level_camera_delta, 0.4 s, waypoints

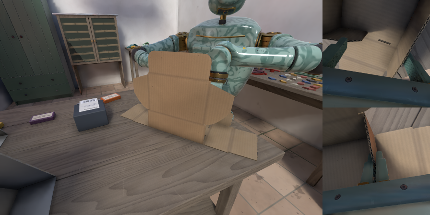R -31 329 553, -29 78 -55, -89 0 46, 2. L 187 290 486, -8 99 -15, 43 17 89, 104. Base. Camera 365, -1 48 88, 100 1 0

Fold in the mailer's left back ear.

R500501501502500499528 L500513499503501497499 B500500500
